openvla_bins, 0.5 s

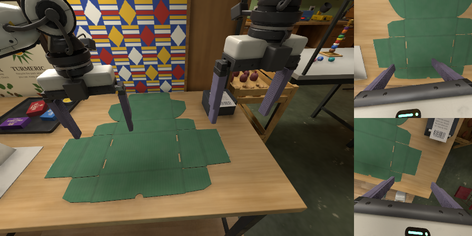R 153 -12 349, 0 76 65, 98 -14 16, 128. L -200 31 393, 1 76 65, 98 -14 15, 128. Base. Camera 1184, 0 -77 -64

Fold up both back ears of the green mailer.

82 116 202 127 133 141 179 82 98 185 129 142 134 179 128 128 128
